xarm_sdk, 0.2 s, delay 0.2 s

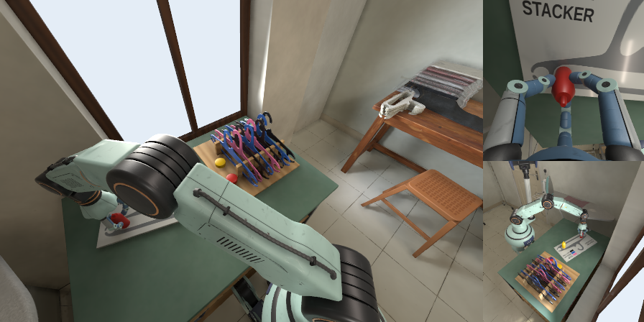R 510 358 63, 1 1 -100, -67 -75 -1, 30, tips 0 -23 146, 22 6 145, -17 16 146. Base. Camera 40 163 668, 52 -40 -75, -61 -80 0
arm.set_servo_cartesian([509.8, 357.5, 63.4, -179.5, 0.0, -41.7])
arm.set_gripper_position(180)
arm.move_thumb(0.0, -23.0, 146.4)
arm.move_index(21.7, 5.9, 145.3)
arm.move_middle(-17.3, 16.0, 145.6)
base.move(0.0, 0.0, 0.0)

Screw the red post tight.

arm.set_servo_cartesian([509.3, 357.9, 64.2, -179.6, 0.0, -42.4])
arm.set_gripper_position(192)
arm.move_thumb(0.0, -24.9, 146.6)
arm.move_index(23.8, 7.2, 145.6)
arm.move_middle(-19.7, 15.6, 145.7)
